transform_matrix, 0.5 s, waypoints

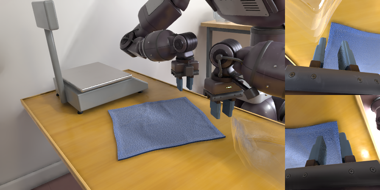R 436 -93 640, 3 -2 -100, -93 37 -3, 28. L 533 171 658, 3 -2 -100, 94 -33 3, 28. Camera 1069 613 1009, -48 -79 -39, -83 55 -8
right matrix: -0.368 -0.930 0.029 0.436 -0.930 0.367 -0.022 -0.093 0.010 -0.035 -0.999 0.640; gripper: 0.028
left matrix: 0.326 0.945 0.029 0.533 0.945 -0.326 -0.016 0.171 -0.005 0.033 -0.999 0.658; gripper: 0.028

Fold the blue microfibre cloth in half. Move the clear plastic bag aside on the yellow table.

right matrix: -0.360 -0.933 0.023 0.436 -0.933 0.359 -0.016 -0.091 0.007 -0.028 -1.000 0.595
left matrix: 0.326 0.945 0.029 0.537 0.945 -0.326 -0.016 0.164 -0.006 0.032 -0.999 0.597
